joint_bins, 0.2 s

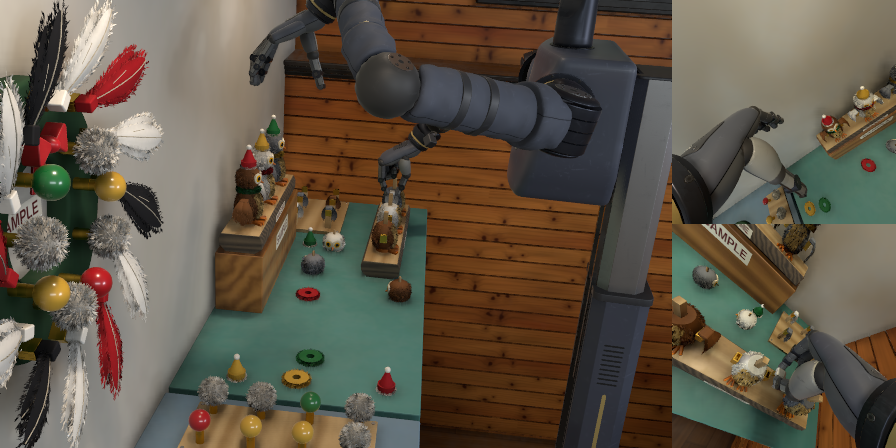R joints -22 60 4 130 34 -63 32, 400 -349 123, -1 -6 -100, 100 6 -1, 3, tips 15 34 124, 16 58 125, 7 45 62, -10 43 56, -22 42 51. L joints 103 37 -70 102 72 -98 60, 554 134 482, 0 0 -100, -100 0 0, 96, tips 15 12 123, 21 -106 124, 4 -106 125, -13 -107 122, -28 -104 102. Torso joints 785. Base. Camera 198 1539 775, 17 -91 -37, -98 -20 5

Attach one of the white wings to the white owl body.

130 126 124 126 123 128 128 0 128 128 128 128 128 128 128 128 128 128 128 128 128 128 128 128 128 128 128 128 128 128 255 128 128 128 128 128 128 128 128 128 128 128 128 128 128 128 128 128 128 128
